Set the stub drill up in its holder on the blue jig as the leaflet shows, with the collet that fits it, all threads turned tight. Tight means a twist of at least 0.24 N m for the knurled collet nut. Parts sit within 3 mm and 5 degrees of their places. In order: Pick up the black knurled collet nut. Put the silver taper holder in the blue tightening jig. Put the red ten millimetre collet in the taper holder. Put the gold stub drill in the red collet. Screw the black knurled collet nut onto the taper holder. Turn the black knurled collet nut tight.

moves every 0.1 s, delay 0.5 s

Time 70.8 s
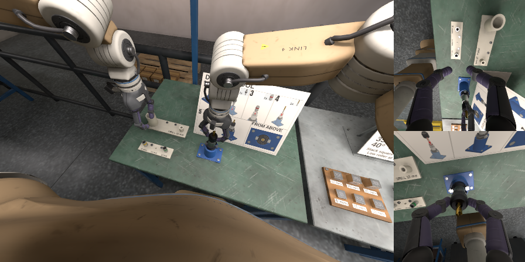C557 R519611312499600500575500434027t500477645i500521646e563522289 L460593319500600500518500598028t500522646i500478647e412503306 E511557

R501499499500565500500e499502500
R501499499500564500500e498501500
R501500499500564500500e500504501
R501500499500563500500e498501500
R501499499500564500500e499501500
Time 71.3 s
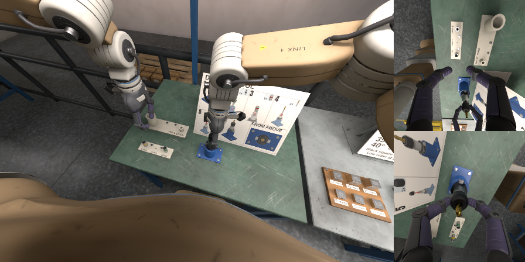C557 R518611313500600500474500404027t500477645i500521646e563521289 L460593319500600500518500598028t500522646i500478647e412503306 E511557

R501499499500563500500e499501500
R502500499501564501500e499500500
R502500499501564500500e500500500
R502499498500565500500e501504501
R502499498500565500500e501504501
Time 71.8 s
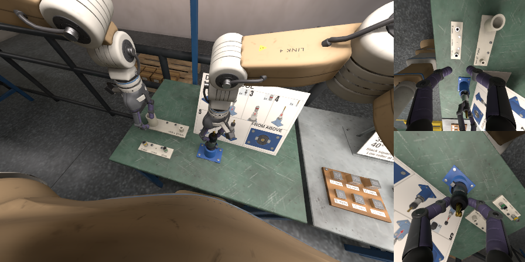C557 R518611313500600500402500482027t500477645i500521646e563522289 L460593319500600500518500598028t500522646i500478647e412503306 E511557

R502500498500559501500e500505501
R501499498501539500500
hold
R501500499500503500500
hold
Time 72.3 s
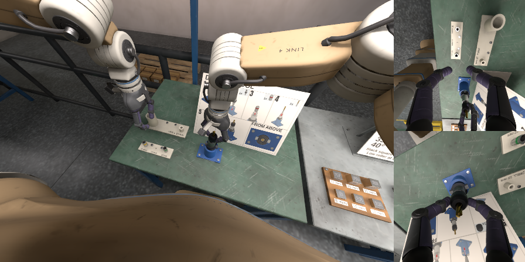C557 R519611313500600500451500587027t500477645i500521646e563523289 L460594319500600500518500598028t500522646i500478647e412503306 E511557

hold
R501499498500499500500t500523491i500464480
R500498498500496500500t500508498i500486496
R500498498500488500500t500499500i500501500
R500499498501478500500t500497500i500503500
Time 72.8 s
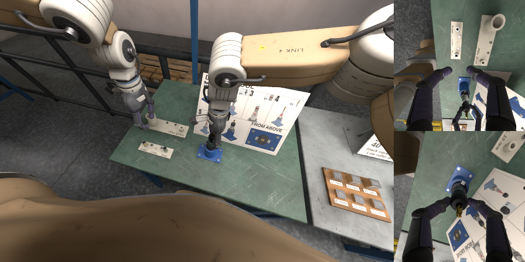C557 R519611313501600500483500599027t500477645i500521646e563523289 L460593319500600500518500598028t500522646i500478647e412503306 E511557

R501499497501462501500t500496500i500505500
R501499498500448501500t500494500i500506500e497488497
R501498498499440500500i500506500
R501498499500438500500t500498500i500504500
R501498499500437500500
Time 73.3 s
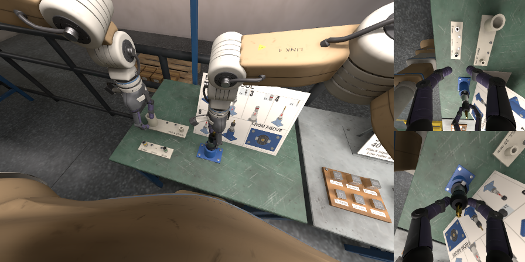C557 R519611313501600500468500595032t500475646i500524646e563522289 L460593318500600500518500598028t500522646i500478647e412503305 E511557

R502499498500438500500
R501499498500438500500
R501499498500439500500e496493497
R501498499500439500500e498498499
R501498499500439500500e500501500
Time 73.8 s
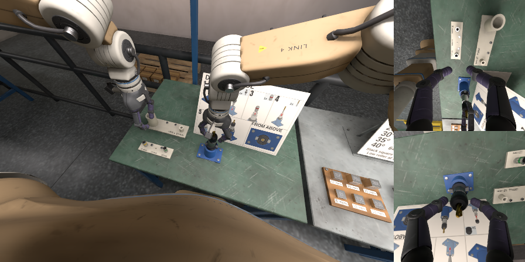C557 R519611313500600500403500524044t500469646i500530646e561516287 L460593319500600500518500598028t500522646i500478647e412503306 E511557

R501499499500439500500e500503501
R501499498500439500500
R501499498500438500500e498501500
R501499498500438500500e499503501
R501499499500438500500e500504501
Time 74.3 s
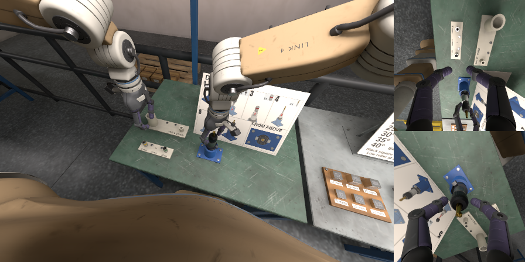C557 R519611313500600500435500424044t500470646i500530646e560513286 L460593319500600500518500598028t500522646i500478647e412503306 E511557

R501498499500438500500e499503501
R501499499500439500500
R501499499500439500500e498500500
R501499498500438500500e499503501
R500498498500439501500e500503501
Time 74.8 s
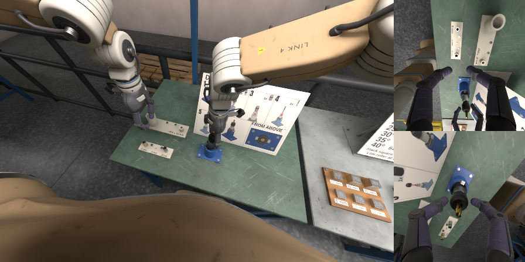C557 R519611313500600500537500407044t500470646i500530646e560513286 L460593319500600500518500598028t500522646i500478647e412503306 E511557

R501499499500438500500e499501500
R501499499500437500500e498499499
R501499498500438500500e499501500
R501498498500439500500
R501498498500439500500e498498499
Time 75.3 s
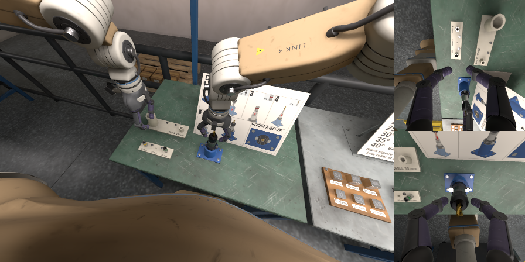C557 R519611313500600500599500488044t500470646i500530646e559513286 L460594318500600500518500598028t500522646i500478647e412503306 E511557

R501499498500500500500e499501500
hold
R501499499
hold
hold
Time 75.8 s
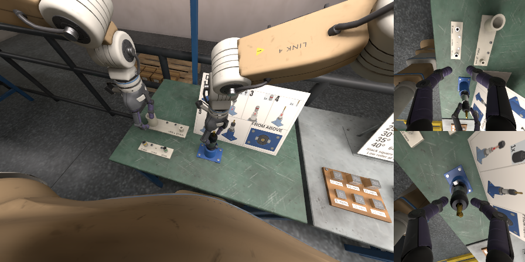C557 R519611313501600500556499583044t500470646i500530646e558512285 L460593319500600500518500598028t500522646i500478647e412503306 E511557

hold
R501498499500501501500t500504500i500496500
R501498499500502501500
R501498499501502500500t500504500i500496500
R501498498501502500500t500504500i500496500
R500498498500502500500t500504500i500496500
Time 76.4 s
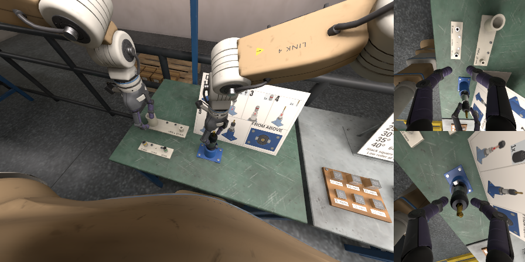C557 R519611313501600500572500569044t500470646i500530646e559512285 L460593319500600500518500598028t500522646i500478647e412503306 E511557

R501499498500504500500t500504500i500496500
R501499499500508500500t500499500i500496500
R501499499500515500500t500511496i500484495
R501499499500532500500t500523490i500467485
R501499498500549500500t500533484i500456475
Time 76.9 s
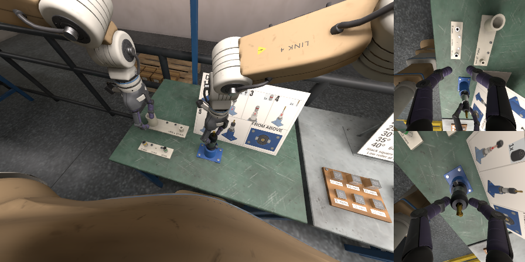C557 R518610313500600500574500567033t500475646i500525646e559512285 L460593319500600500518500598028t500522646i500478647e412503306 E511557

R501499498501558500500
R501499498501560500500t500532484i500457475
R501498498500560500500t500531485
R501498498500562500500
R500499498500561500500e500508502
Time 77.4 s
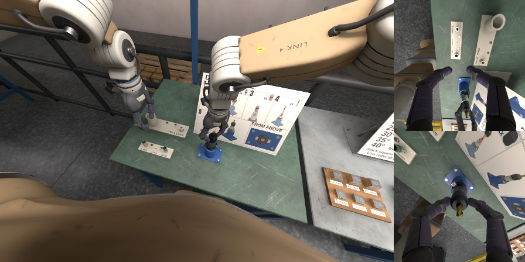C557 R519610313500600500596500529028t500477645i500522646e560515287 L460593319500600500518500598028t500522646i500478647e412503306 E511557

R500498498500561500500e498501500
R500498498500562500500
R500498498500560500500e499502500
R501499498500561500500e500500500
R501499498501560500500e499500500
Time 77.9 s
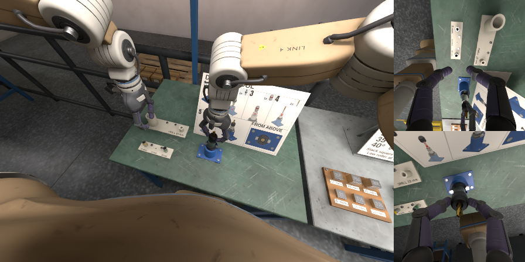C557 R518611313500600500563500422028t500478645i500522646e562521288 L460593318500600500518500598028t500522646i500478647e412503305 E511557

R501498498500561500500e498500500
R500498499500562500500e499501500
R500499499500561500500e499502500
R501499498500561500500e499500500
R501499498500561500500e500500500
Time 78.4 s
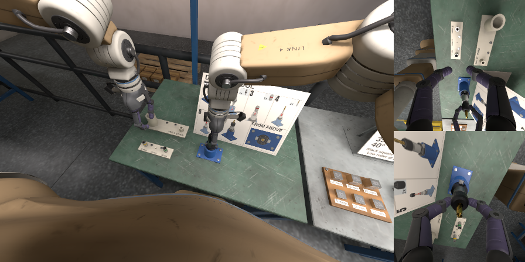C557 R518611313500600500472500404028t500478645i500522646e563522289 L460593318500600500518500598028t500522646i500478647e412503305 E511557

R501499499500562500500e499501500
R501498499500562500500e499501500
R501498499500561500500e500501500
R501499499501561500500e500503501
R501499499501561500500e499500500
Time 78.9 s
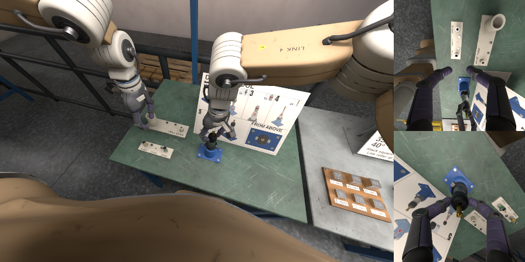C557 R518611313500600500402500479028t500478645i500522646e563521289 L460593319500600500518500598028t500522646i500478647e412503306 E511557

R501498499500562500500
R501498499500557500500
R501499499500537500500e501505501
hold
hold
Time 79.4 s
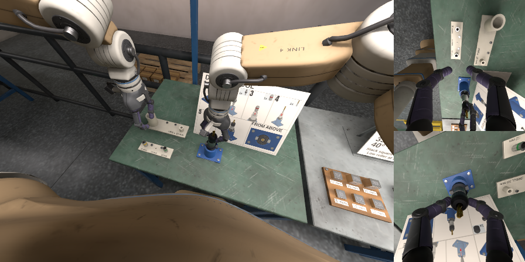C557 R518611313500600500435500576028t500478645i500522646e563522289 L460593319500600500518500598028t500522646i500478647e412503306 E511557

hold
R501498499t500524490i500465483
R501498499500497500500t500509497i500487496
R501498499500489500500t500499500i500501500
R501499498500478500500t500497500i500503500
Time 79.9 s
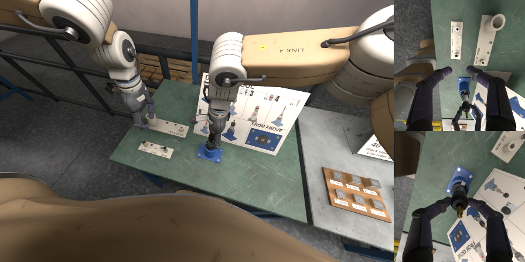C557 R519611313500600500484500599028t500478645i500522646e563523289 L460593319500600500518500598028t500522646i500478647e412503306 E511557

R501499498500461500500t500496500i500505500
R501499498500447500500t500495500i500506500
R501498499500438501500t500495500
R501498498500436501500e496486496
R501498498500436500500
R501499498500437500500i500500501
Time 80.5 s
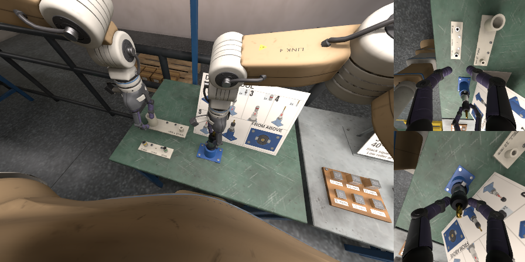C557 R518611313500600500463500593033t500475645i500525646e563522289 L460593319500600500518500598028t500522646i500478647e412503306 E511557

R501499499500436500500t500500501
R501499499500438500500e495494497
R501499498500438500500e497498499
R501498498500437500500e498501500
R501498499500436500500e499501500
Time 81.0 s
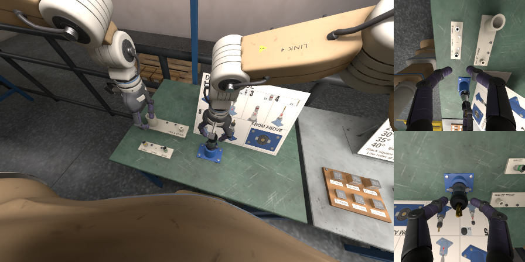C557 R518611313500600500401500511044t500469645i500530646e560515287 L460593318500600500518500598028t500522646i500478647e412503306 E511557

R501499499500437500500e499503501
R500499498500437500500
R501499498500436500500e498501500
R501498498500436500500e500503501
R501499499500437500500e501503501
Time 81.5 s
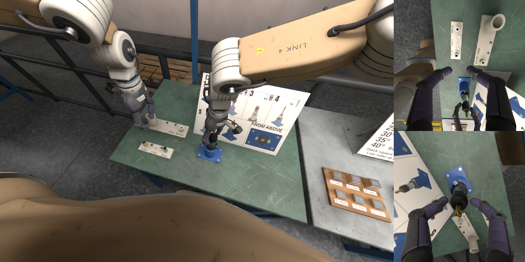C557 R519611313500600500447500415044t500469646i500530647e559513286 L460593319500600500518500598028t500522646i500478647e412503306 E511557

R501499499500436500500e499501500
R501499498500437500500e499501500
R501498498500436500500e499500500
R501498498500436500500e500500500
R501499498500437500500e500501500
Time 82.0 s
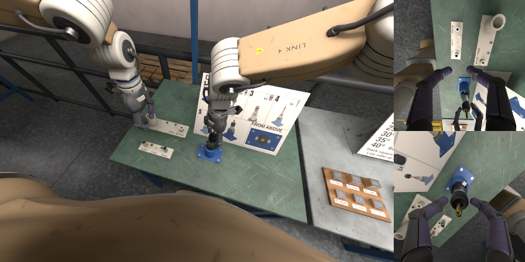C557 R519611313501600500562500422044t500469646i500530647e559513286 L460593319500600500518500598028t500522646i500478647e412503306 E511557

R501499499499437500500e500502500
R501499499499436500500e499501500
R501499499500440500500
R501499498500461501500
R501498498500484501500
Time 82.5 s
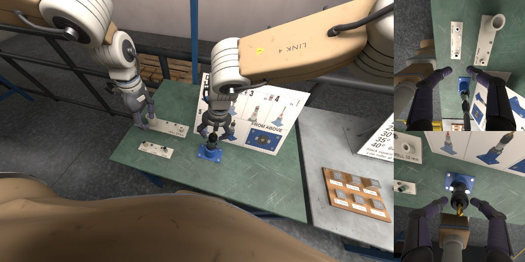C557 R519611313501600501600499510044t500469646i500530647e559513286 L460593319500600500518500598028t500522646i500478647e412503306 E511557

hold
R501499499
Rt500506500i500494500
R501499498500501499500
R502499498500502499500t500506500
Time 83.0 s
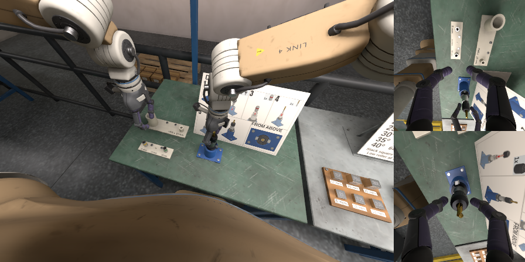C557 R518611313500600500554500584044t500469646i500530647e559511285 L460593319500600500518500598028t500522646i500478647e412503306 E511557

R502499499500503500500t500506500i500494500
Rt500503500i500499500
R501499499500502500500t500513496i500482494
R501499499500503500500t500525489i500465483
R501499499500508500500t500534482i500454472
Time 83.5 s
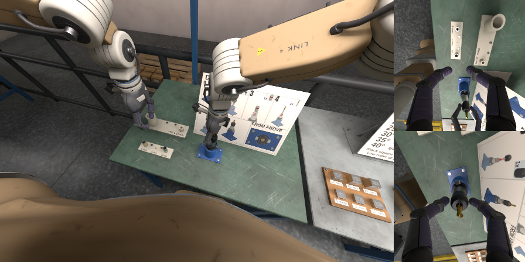C557 R519611313500600500554500584034t500474646i500525647e558511285 L460593319500600500518500598028t500522646i500478647e412503306 E511557

R501499499500515500500t500532483i500455473
R501498499501532500500t500533483i500455473
R501498499501548500500
R501499499500557500500t500532484
R501499499500558500500
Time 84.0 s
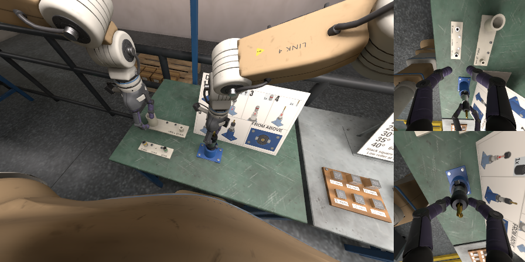C557 R519611313500600500559500581028t500477646i500522646e559512285 L460593319500600500518500598028t500522646i500478647e412503306 E511557

R501498499500559500500
R501498498501559500500
R501498498501558500500
R501498498500558500500e500508502
R501498498500558500500e498501500
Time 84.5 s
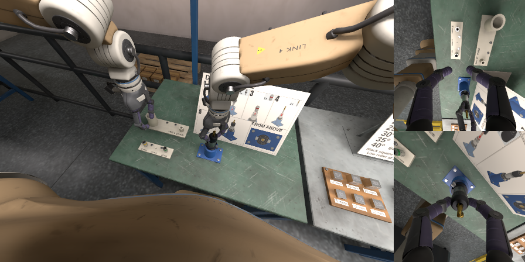C557 R519611313500600499597500522028t500478645i500523646e561517287 L460593319500600500518500598028t500522646i500478647e412503306 E511557

R501498498500558500500e498501500
R501498498500558500500e499501500
R501498499500560500500e499501500
R501498499500558500500e499501500
R501498498500558500500e497497499
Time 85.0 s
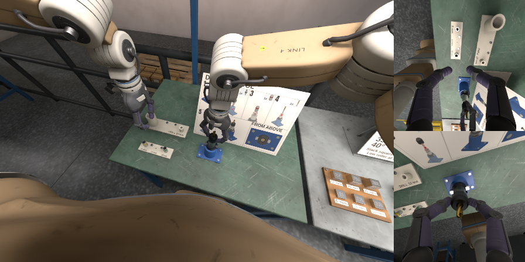C557 R519611313500600500560500420028t500478645i500523646e563522289 L460593318500600500518500598028t500522646i500478647e412503305 E511557

R501498498500559500500
R501498498500559500500e499501500
R501498499500559500500e499500500
R500498499501559500500e497500500
R500498498501558500500e498500500
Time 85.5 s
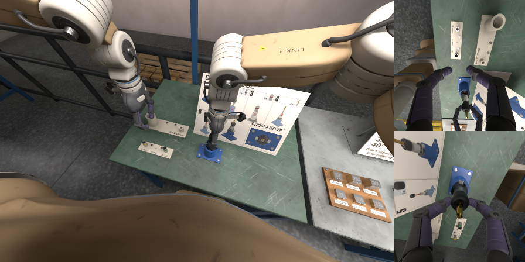C557 R519611313500600500472500404028t500478645i500523646e563522289 L460593318500600500518500598028t500522646i500478647e412503306 E511557

R501498498500559500500e497498499
R501499499500558500500
R501498499500559500500e499501500
R501498499500560500500e499501500
R501499499500558500500e499500500
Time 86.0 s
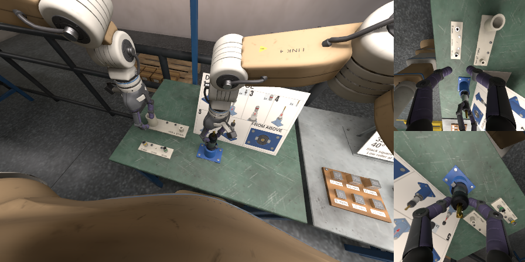C557 R519612313500600500403500476028t500478645i500523646e563522289 L460594318500600500518500598028t500522646i500478647e412503306 E511557

R501498499501559500500
R501498499501555500500
R501499499500536500500
R501498499500514500500
hold
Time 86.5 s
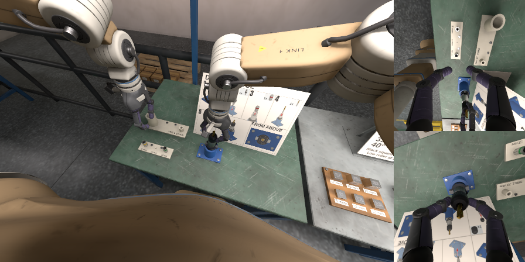C557 R519611313500600500430500571028t500478645i500522646e563522289 L460593319500600500518500598028t500522646i500478647e412503306 E511557

hold
R501498499500498500500t500525489i500464482
R501498499500496500500t500509497i500486496
R501498499501489501500t500499500i500501500
R501499498501478501500t500497500i500503500e500494499
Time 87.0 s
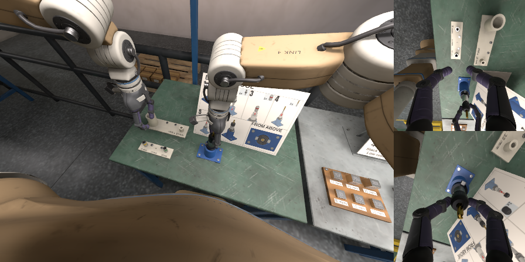C557 R519611313501600500486500599028t500478645i500522646e563525289 L460593319500600500518500598028t500522646i500478647e412503306 E511557

R501499498500460500500t500496500i500505500
R501499498500446500500t500495500i500507500
R501498498500438500500t500494500
R502498498500437500500t500497500i500503500e494485496
R501499498500437500500
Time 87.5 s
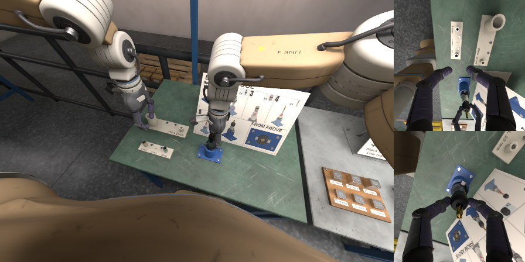C557 R519611313500600500475500597031t500475646i500523647e564524289 L460593319500600500518500598028t500522646i500478647e412503306 E511557

R501499498500436500500
R501499499500437500500
R501498499500437500500
R501498498499437500500e496497498
R501499498500437500500e499501500
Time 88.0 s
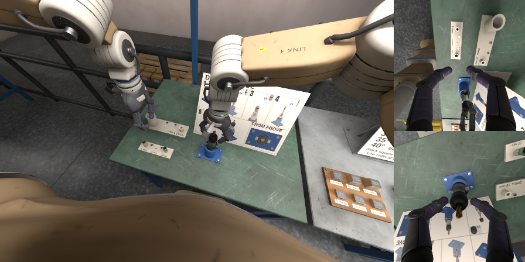C557 R519611313500600500406500534045t500469646i500530647e562517287 L460593318500600500518500598028t500522646i500478647e412503306 E511557

R501499499500438500500e499501500
R501498499500437500500e498501500
R501498498500437500500e498501500
R501499498500436500500e498501500
R501499499500437500500e500503501
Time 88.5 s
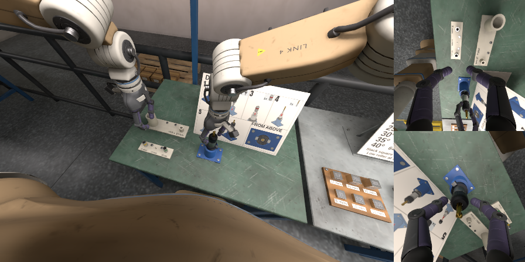C557 R519611313500600500429500430044t500469646i500530647e560514286 L460593319500600500518500598028t500522646i500478647e412503306 E511557

R501499499500438500500
R501499498500437500500e498501500
R501499498500437500500e501503501
R501499498500436501500e501505502
R501498499500437501500e499500500
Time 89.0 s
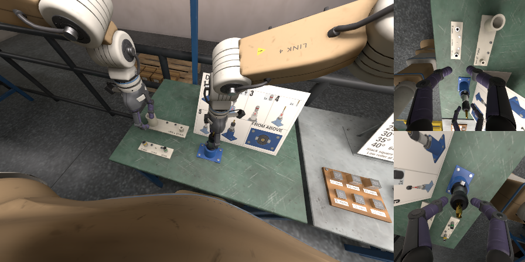C557 R519611313500600500532500405044t500469646i500530647e560514286 L460593319500600500518500598028t500522646i500478647e412503306 E511557

R500498498500437500500e498499499
R500499498500436500500e499501500
R501499498500436500500e498501500
R501499499500441500500
R501499499500461500500
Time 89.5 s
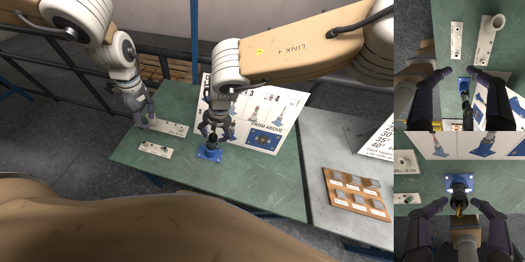C557 R519611313500600500599500486044t500469646i500530647e560514286 L460593318500600500518500598028t500522646i500478647e412503306 E511557

hold
hold
hold
Rt500505500i500495500
R501498498500502501500
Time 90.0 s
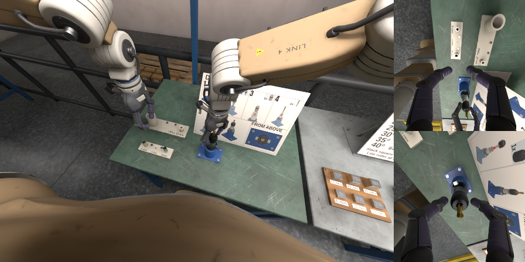C557 R519611313501600500559500581044t500469646i500530647e558512285 L460593319500600500518500598028t500522646i500478647e412503306 E511557

R501498498500503501500t500505500i500495500
R501498499500503500500t500505500i500495500
R501499499500502500500t500505500i500495500
R501499499500503500500t500500499i500499500
R501499499500508500500t500512496i500483494
R501499498500515500500t500524490i500466484
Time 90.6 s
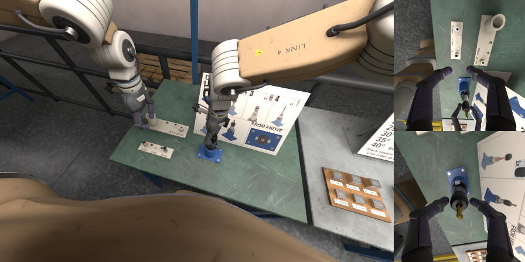C557 R519611313500600500556500583036t500473646i500527647e559512285 L460593319500600500518500598028t500522646i500478647e412503306 E511557

R501499498501532500500t500533484i500455474
R501499498501547500500
R501498499500556500500t500532484
R501498499500559500500t500531485
R501498499500559500500
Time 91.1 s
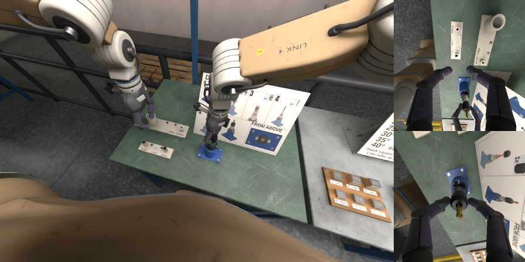C557 R519611313500600500563500577031t500476646i500523646e559513286 L460593319500600500518500598028t500522646i500478647e412503306 E511557

R501498498500559500500
R501498498500560500500
R501498498500560500500e500509502
R500498499500559500500e498502500
R500498499500559499500e496498499
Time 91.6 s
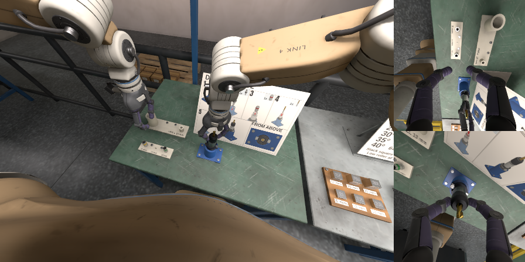C557 R519611313500600500600500502028t500478645i500523646e562519288 L460593318500600500518500598028t500522646i500478647e412503306 E511557

R500498498501559499500e499501500
R501498498501559500500e499500500
R501498499500559500500e500501500
R501498499500559500500e499501500
R500498499500560500500e499500500
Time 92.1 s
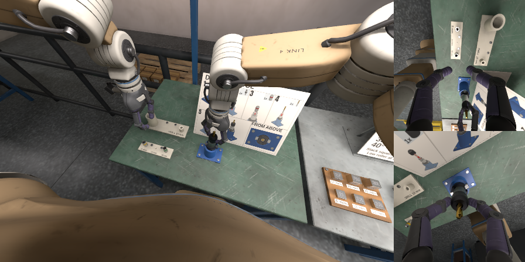C557 R519611313500600499552500415028t500478645i500523646e563522289 L460593318500600500518500598028t500522646i500478647e412503305 E511557

R500498499501560500500e500500500
R501498499501559500500e499500500
R501498498500559500500e499501500
R501498499500559500500e500500500
R501498499500560500500e500500500
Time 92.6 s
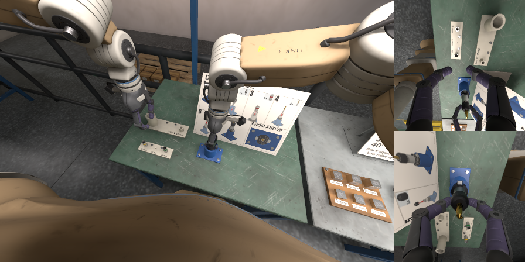C557 R519611313500600500453500412028t500478645i500523646e563522289 L460593319500600500518500598028t500522646i500478647e412503306 E511557

R501498499500559500500e500500500
R501499499500558500500e499501500
R501499499501558500500e500501500
R501498499501560500500e500501500
R501498499500559500500e500501500
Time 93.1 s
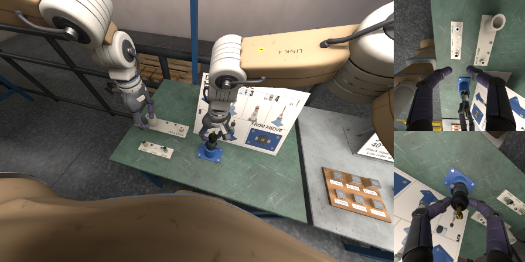C557 R519612313500600500400500496028t500478645i500523646e563523289 L460593319500600500518500598028t500522646i500478647e412503306 E511557

R501499499500555500500
R501498499500535500500
R501498499500515500500
hold
R501498498501500500500
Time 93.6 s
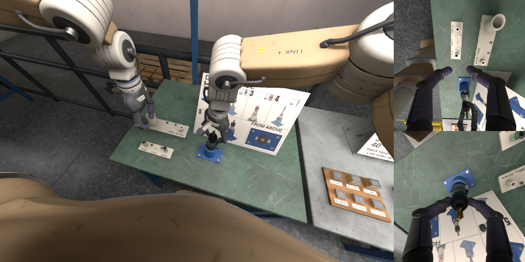C557 R519612313500600500446500584028t500478645i500523646e563523289 L460593319500600500518500598028t500522646i500478647e412503306 E511557

hold
hold
R501498499500499500500t500524490i500465483
R501498499500497500500t500508497i500487496
R501498499500489500500t500499500i500501500
